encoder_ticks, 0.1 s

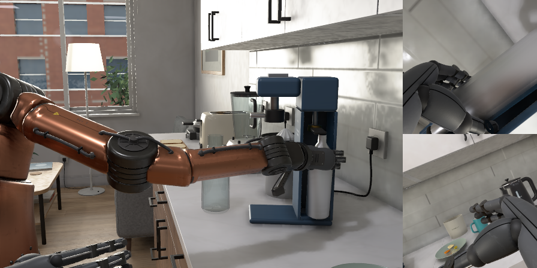R joints 6 60 -11 105 -70 -84 79, 512 -26 197, -5 99 -9, 94 8 32, 81, tips 13 -10 103, 18 89 104, 3 90 105, -11 90 102. L joints 11 107 -126 56 60 18 -28, 556 674 175, -34 92 -18, -94 -34 2, 64, tips 13 -2 105, 18 -79 106, 3 -79 105, -10 -79 103. Torso joints 263. Camera 884 -327 417, -56 81 -17, 82 57 -1
2112,2729,1921,3248,1250,1095,2943,81,13,-10,103,18,89,104,3,90,105,-11,90,102,2177,3270,610,2690,2734,2248,1725,64,13,-2,105,18,-79,106,3,-79,105,-10,-79,103,263

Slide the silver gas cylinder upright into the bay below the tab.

2112,2728,1921,3249,1250,1095,2942,81,13,-10,103,18,89,104,3,90,105,-11,90,102,2157,3265,641,2702,2692,2239,1741,71,10,5,103,18,-79,106,3,-79,105,-10,-79,103,263
